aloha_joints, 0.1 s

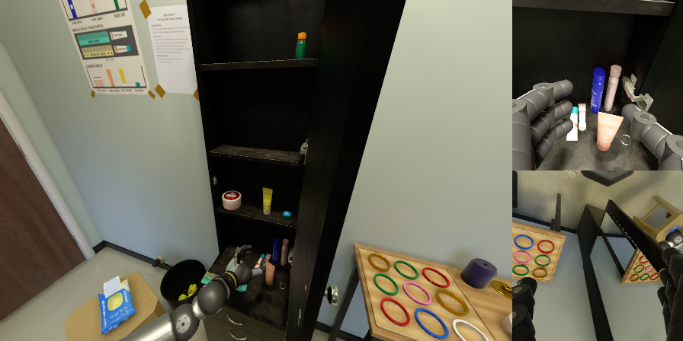R joints 27 121 37 134 -71 67 51, 278 -242 626, 21 31 -93, -44 87 20, 126, tips 0 -75 145, 23 74 147, 0 74 147, -23 74 147. L joints -1 41 -34 119 13 -32 124, 586 170 219, 91 -25 -32, -26 -97 2, 51, tips 0 35 145, 23 -34 147, 0 -34 147, -23 -33 147. Torso joints 660. Base. Head 17 25. Camera 140 27 817, 86 27 -42, 30 -95 0
[-0.022, 0.716, -0.585, 2.079, 0.223, -0.555, 2.160, 0.41, 0.000, 0.035, 0.145, 0.023, -0.034, 0.147, 0.000, -0.034, 0.147, -0.023, -0.033, 0.147, 0.468, 2.116, 0.642, 2.347, -1.238, 1.176, 0.888, 1.00, 0.000, -0.075, 0.145, 0.023, 0.074, 0.147, 0.000, 0.074, 0.147, -0.023, 0.074, 0.147, 0.660, 0.000, 0.000, 0.000, 0.302, 0.437]

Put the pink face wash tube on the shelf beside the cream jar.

[-0.044, 0.639, -0.662, 1.926, 0.336, -0.370, 2.059, 0.41, 0.000, 0.035, 0.145, 0.023, -0.034, 0.147, 0.000, -0.035, 0.147, -0.023, -0.033, 0.147, 0.467, 2.117, 0.642, 2.346, -1.237, 1.175, 0.888, 1.00, 0.000, -0.075, 0.145, 0.023, 0.074, 0.147, 0.000, 0.074, 0.147, -0.023, 0.074, 0.147, 0.660, 0.000, 0.000, 0.000, 0.302, 0.437]
